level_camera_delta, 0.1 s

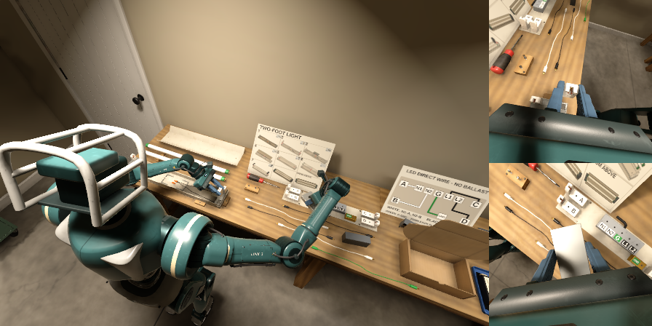R 324 871 528, -16 94 29, 88 1 47, 55. L -108 888 590, 69 67 -27, -36 -1 -93, 25. Base. Camera 1050, 1 76 65, 100 -1 0

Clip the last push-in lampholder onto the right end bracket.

R500500500500500500490 L500500500500500500476 B503515492
